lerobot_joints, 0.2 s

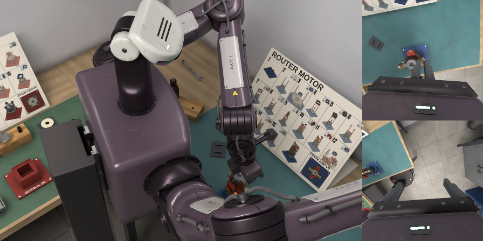R joints 4 141 -7 97 -81 50 96, 368 -492 458, 0 0 -100, 0 -100 0, 110. L joints 110 -1 -110 118 -70 -3 27, 342 -42 195, 24 1 -97, 1 -100 0, 9. Torso joints 856. Base. Camera -113 -636 1269, 25 61 -75, 92 -39 0
{"right_j1.pos": 4.3, "right_j2.pos": 141.0, "right_j3.pos": -6.9, "right_j4.pos": 97.2, "right_j5.pos": -81.0, "right_j6.pos": 50.3, "right_j7.pos": 96.2, "right_grip.pos": 100, "left_j1.pos": 110.4, "left_j2.pos": -0.6, "left_j3.pos": -109.6, "left_j4.pos": 117.6, "left_j5.pos": -69.7, "left_j6.pos": -3.1, "left_j7.pos": 26.9, "left_grip.pos": 8, "t1.pos": 856.4, "forward.pos": 0.0, "left.pos": 0.0, "turn_left.pos": 0.0}

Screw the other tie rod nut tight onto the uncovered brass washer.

{"right_j1.pos": 4.3, "right_j2.pos": 141.0, "right_j3.pos": -6.9, "right_j4.pos": 97.2, "right_j5.pos": -81.0, "right_j6.pos": 50.3, "right_j7.pos": 96.2, "right_grip.pos": 100, "left_j1.pos": 110.1, "left_j2.pos": -0.9, "left_j3.pos": -109.9, "left_j4.pos": 117.5, "left_j5.pos": -69.6, "left_j6.pos": -3.5, "left_j7.pos": 27.0, "left_grip.pos": 0, "t1.pos": 856.4, "forward.pos": 0.0, "left.pos": 0.0, "turn_left.pos": 0.0}
